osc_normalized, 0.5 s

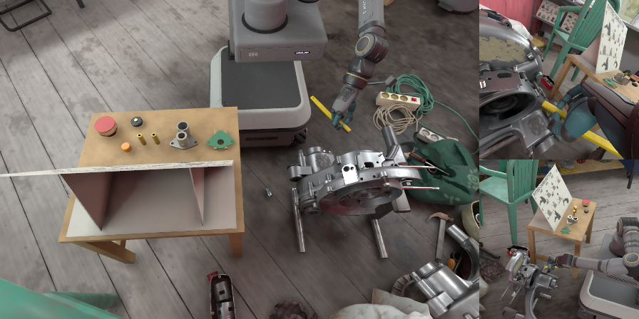R 426 202 443, 32 17 -93, 53 -85 2, 0, tips 15 29 90, 16 47 92, 6 38 52. Base. Camera 881 -108 1099, -48 1 -88, 4 100 -1

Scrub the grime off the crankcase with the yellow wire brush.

[0.105, -0.003, -0.534, -0.178, -0.154, -0.500, 1.00, 0.000, 0.000, 0.000, 0.000, 0.000, 0.000, 0.000, 0.000, 0.000, 0.000, 0.000, 0.000]
